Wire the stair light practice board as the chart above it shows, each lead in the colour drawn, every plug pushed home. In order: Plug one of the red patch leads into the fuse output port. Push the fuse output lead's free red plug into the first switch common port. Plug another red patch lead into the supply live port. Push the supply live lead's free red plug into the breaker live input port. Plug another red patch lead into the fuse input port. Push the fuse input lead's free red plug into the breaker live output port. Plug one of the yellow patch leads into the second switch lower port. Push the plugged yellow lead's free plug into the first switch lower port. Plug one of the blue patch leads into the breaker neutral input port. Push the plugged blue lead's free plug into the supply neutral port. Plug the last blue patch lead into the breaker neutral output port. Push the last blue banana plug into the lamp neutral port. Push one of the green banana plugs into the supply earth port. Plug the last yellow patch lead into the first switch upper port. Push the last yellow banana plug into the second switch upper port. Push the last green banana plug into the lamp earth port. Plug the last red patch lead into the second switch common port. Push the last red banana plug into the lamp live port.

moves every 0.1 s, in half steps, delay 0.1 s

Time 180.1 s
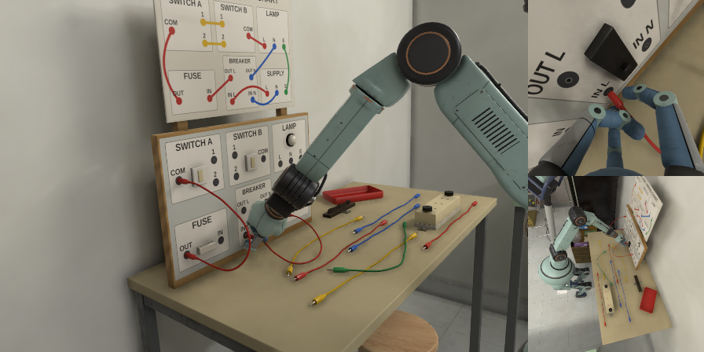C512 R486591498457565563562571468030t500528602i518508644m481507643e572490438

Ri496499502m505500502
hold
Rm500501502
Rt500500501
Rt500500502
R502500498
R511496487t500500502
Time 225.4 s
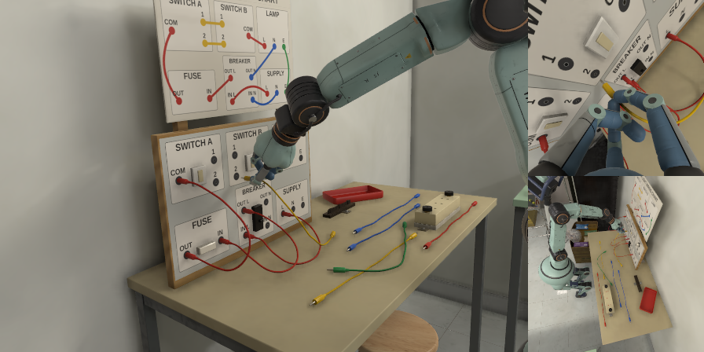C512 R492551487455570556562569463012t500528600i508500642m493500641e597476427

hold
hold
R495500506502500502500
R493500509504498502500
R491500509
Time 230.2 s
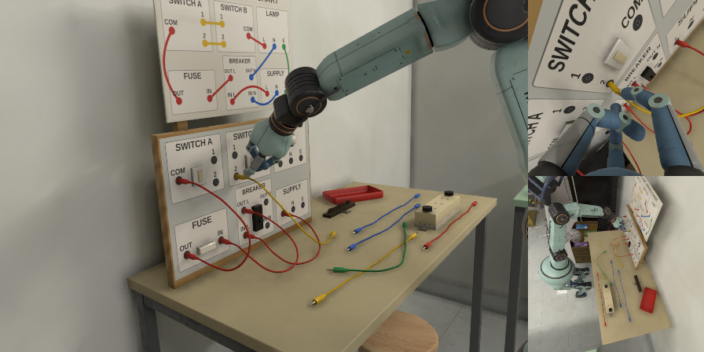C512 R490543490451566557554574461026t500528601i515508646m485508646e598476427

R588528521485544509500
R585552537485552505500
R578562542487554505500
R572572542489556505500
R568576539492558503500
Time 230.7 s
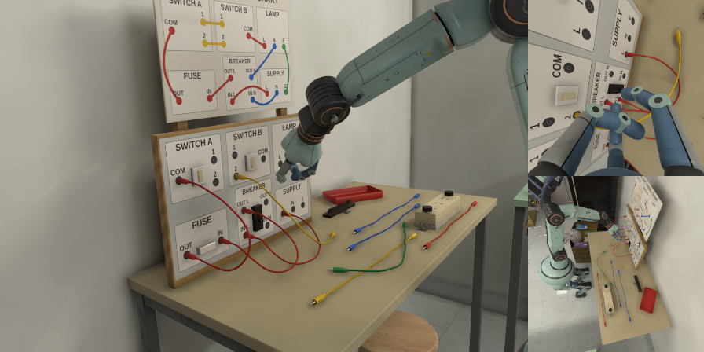C512 R513554497473570566524571434026t500528602i515508646m485508646e604474425

R565582537494556501500
R561588536498556502500
R557592534500552500500
R553592532502546498500
R544588525503538494500
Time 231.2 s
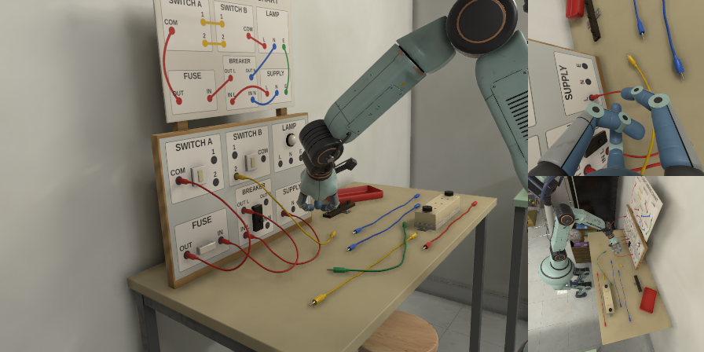C512 R531577507507572569487569429026t500528602i515508646m485508646e591479432

R528578517503528494500
R513560509501516494500
R506540503498506496500
R502518500498502498500
hold
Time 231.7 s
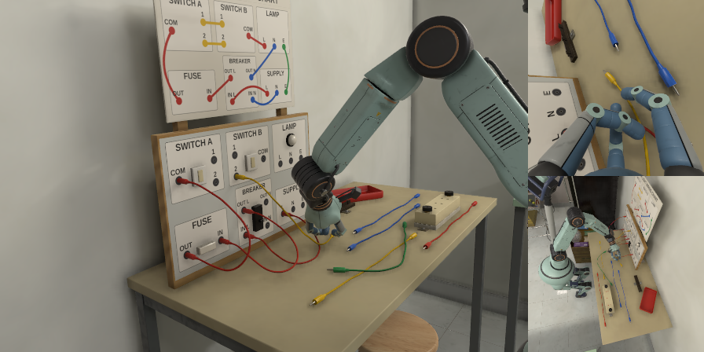C512 R537594510522571567477571433026t500528602i515508646m485508646e578487440

hold
hold
hold
R504508517500502500500
R511514533500506500500
R512516541500508500500
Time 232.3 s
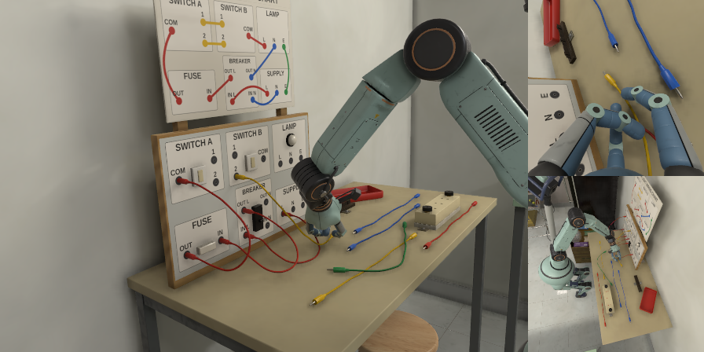C512 R538595513523571566477570433026t500528602i515508646m485509646e577488441

R512518537500506500500
R507520525
R503524510
R500524502502500500500
R500520500
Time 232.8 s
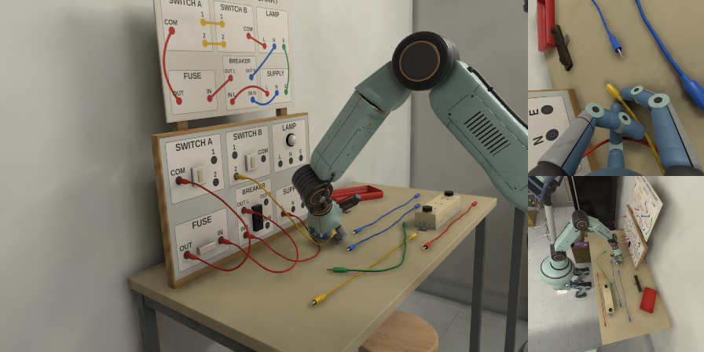C512 R540600519526571566474570434025t500528602i515507646m485507646e574492446

R502516500i500504502m499504502
Ri501510503m499509503
Ri501515504m499515504
Ri504517504m498516504
Rt500500498i506518504m496517504
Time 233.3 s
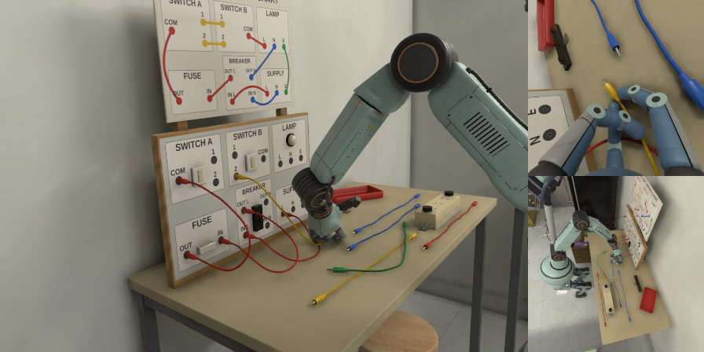C512 R540601519526570566474571435023t500528603i514504646m486505646e573493446

Ri492507501m510506501
Ri483497492m517497492
hold
Ri490499494m509499494
Rt500500502i493504498m506503498
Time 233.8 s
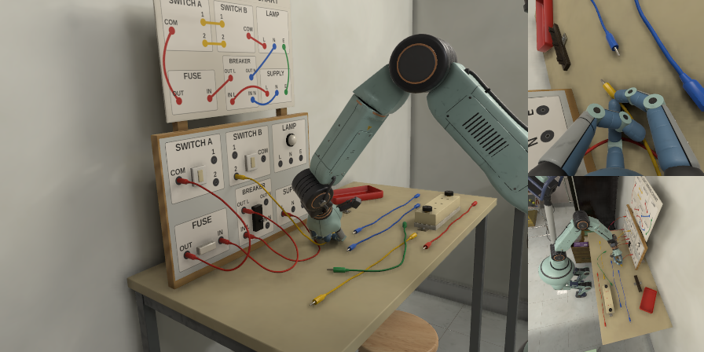C512 R540602519526571566474571434013t500528600i508501643m493501643e573493447

Ri494505499m505505499
Ri494504499
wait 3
Rt500499498i485496491m515496491
Rt500500498
Rt500500499
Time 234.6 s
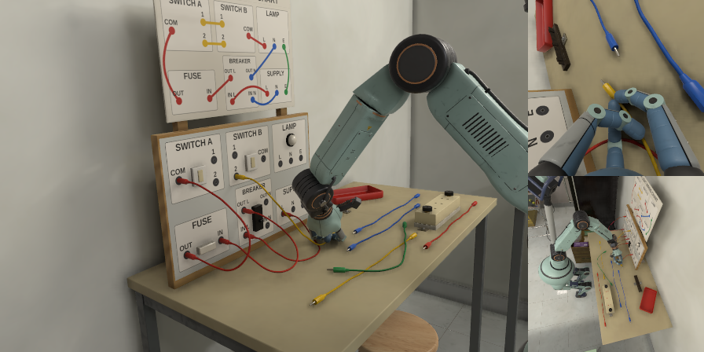C512 R540602519526571566474571434014t500528602i508501642m492501643e573493447

Ri486498492m514498492
R500502500t500500501i486500492m514499492
Rt500500502
hold
hold
hold
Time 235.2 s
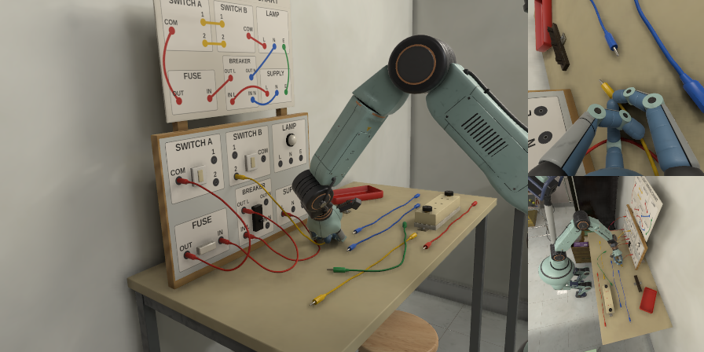C512 R540603519526571566474571434013t500528603i507499641m492499642e573493447

R500482500500500502500
R498460498502496504500
R487440487502488504500
R474428475500480504500
R458422461498470502500
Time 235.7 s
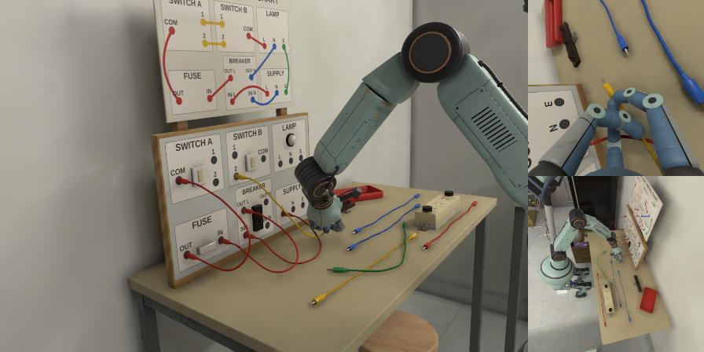C512 R538593518520571568476570433013t500528603i507500642m493499642e577489443

R447424450496462500500
R440426443494456499500
R438430443494454497500
R436434441496452496500
R434440441498450496500
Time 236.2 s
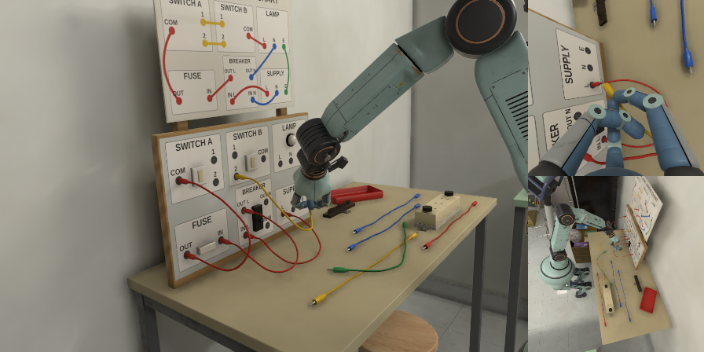C512 R522573503494574568505568427013t500528603i507500642m493499642e591479432

R432444439500450496500
R428446436503448494500
R426456434503448494500
R424460434504450496500
R422464436506454497500
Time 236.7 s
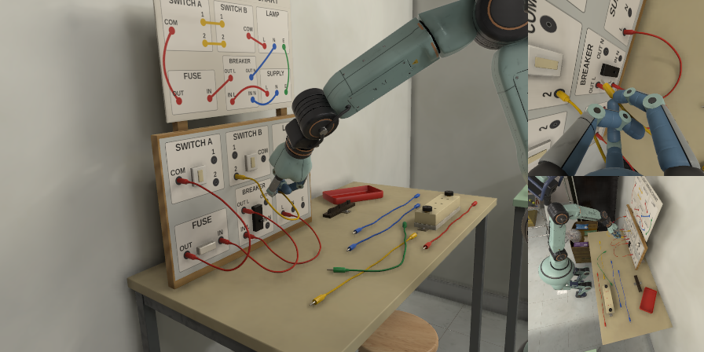C512 R502558485467573559541568439013t500528603i507500642m493499642e598476427

R422470440506458499500
R428476458504468500500
R440482478504478500500
R458492496
R477498510502498502500
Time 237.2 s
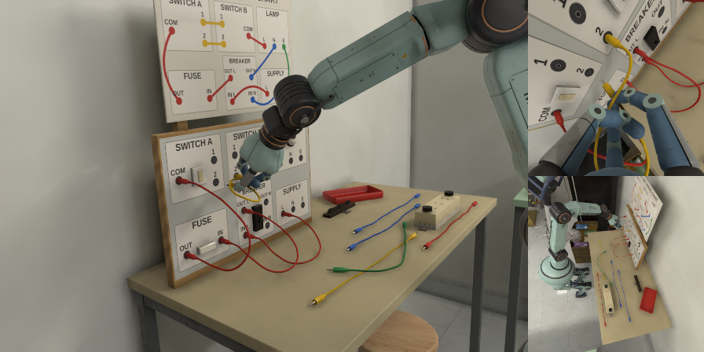C512 R483551473452571551558570458013t500528603i507500642m493499642e594477427

R489500509
R498500504
hold
hold
hold
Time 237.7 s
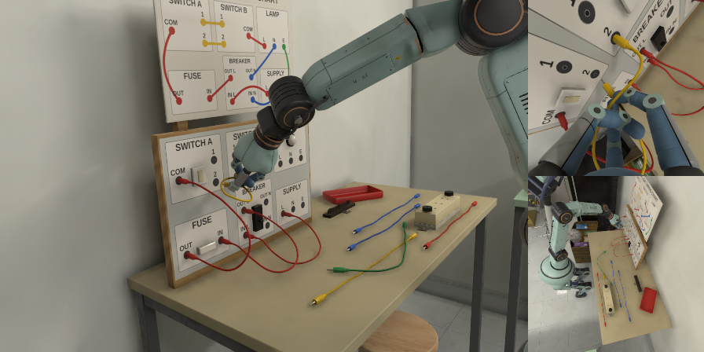C512 R481551474451570551557570458013t500528603i507500642m493499642e592478427

hold
R497500506505496507500
R495502512511492513500
R493502511509492509500
R491500507
R491500507
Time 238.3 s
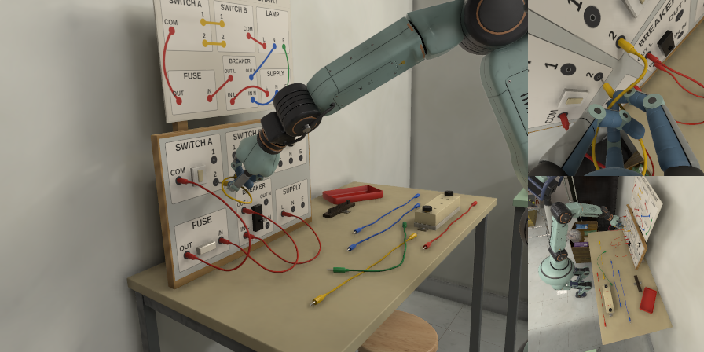C512 R480551476445565552555576464013t500528603i507500642m493499642e593477427

R493500507
R493500507
R491500507
R493500505
hold
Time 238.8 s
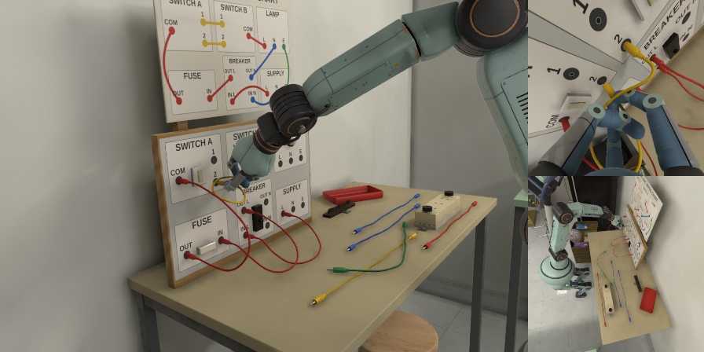C512 R477551478445565552555576465013t500528603i507500642m493499642e591478428

hold
hold
hold
hold
R495500506
R491500509
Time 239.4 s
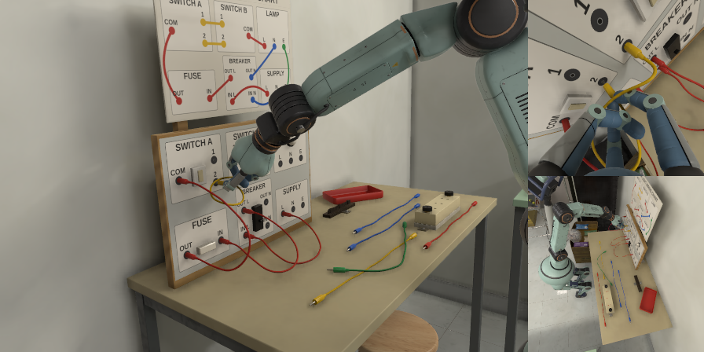C512 R477551478444565552555576465012t500528603i507501642m493500642e591478428

R487500511
R487500511
R487498511
R485498512
R482498516
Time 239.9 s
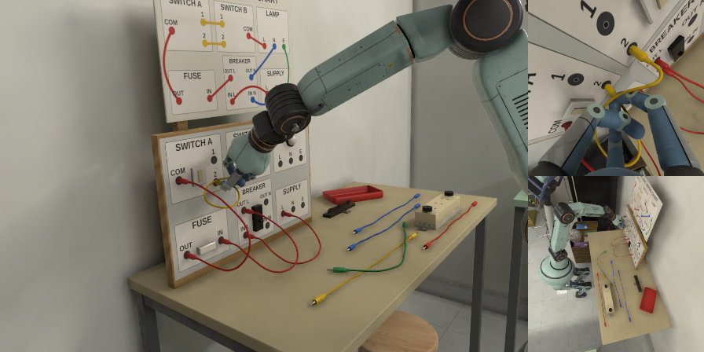C512 R475551480445565552555576465013t500528603i507503642m493502642e589479429

R484498514
Rt500500498
R489502511t500499497
R495506506
R502510500
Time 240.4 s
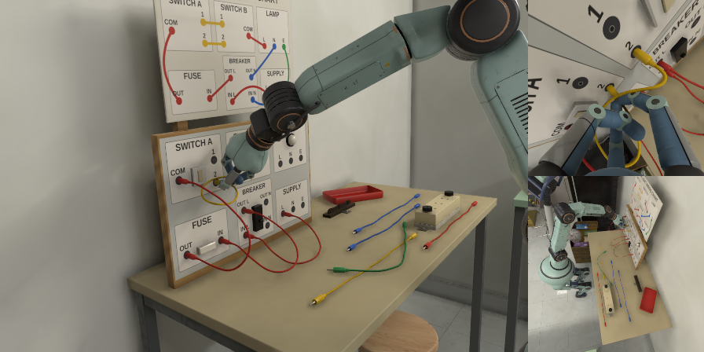C512 R474550480445565552555575464015t500528601i507506642m492505642e588480429

R502508500
Ri487497493m514497493
hold
hold
Rt500501502i507504499m493504499
hold
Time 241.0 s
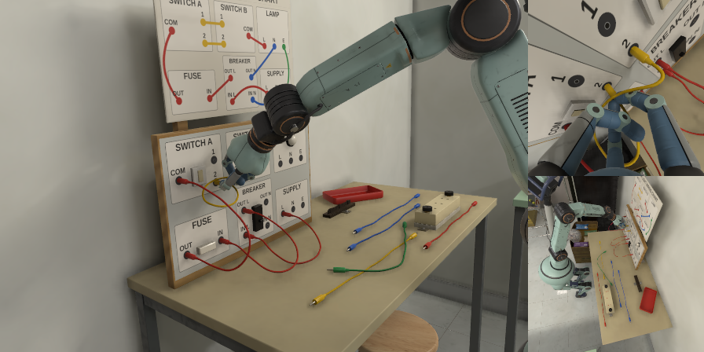C512 R475551480444565552555576465012t500527600i507503642m492501642e588479429

Rt500500499
Ri509505501m492504500
Ri505503504m495504504
Ri501501503m500502503
Ri497499502m504501502
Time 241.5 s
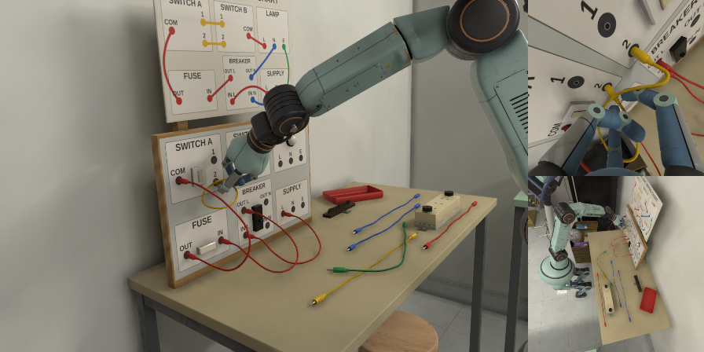C512 R474551480444565552555576465027t500527599i516508642m482507642e588479429

Rt500500501i498500502m503500502
Ri500501503m501501503
Rt500501502
Rt500501502
hold
hold
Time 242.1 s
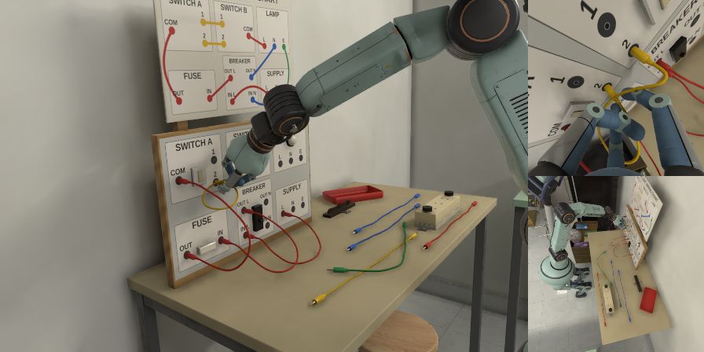C512 R474551480445565552555576465026t500528602i515509646m485509646e588479429

R507498495
R513496489
R520492482
R525490476
R533486469
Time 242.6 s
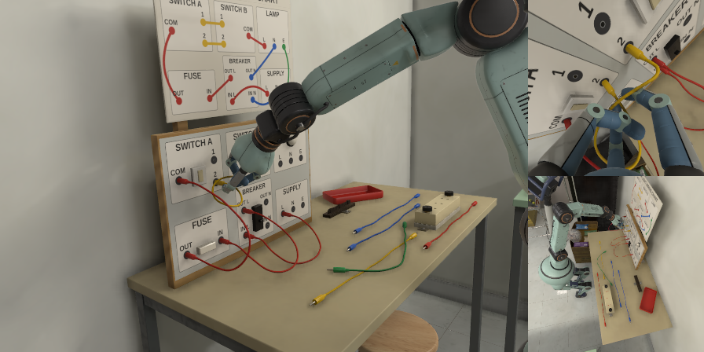C512 R478550478444564552555576465026t500528602i515509646m485509647e591478428

R542482464
R549472457
R551466453
R551460453
R551454457
